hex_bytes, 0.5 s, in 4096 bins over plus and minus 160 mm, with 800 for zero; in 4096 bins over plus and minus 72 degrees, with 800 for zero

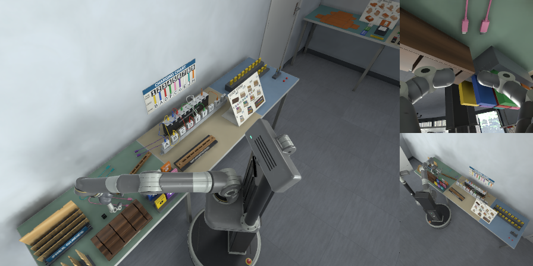R -470 1313 583, 42 90 14, 4 -17 98, 29, tips 0 -28 158, 30 124 157, 0 25 160, -30 125 157. Base. Camera 1442, 0 76 65, 100 0 0

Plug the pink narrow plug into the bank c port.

9EA83AB6290675894FCF1800800800800800800800800800800800800800800800
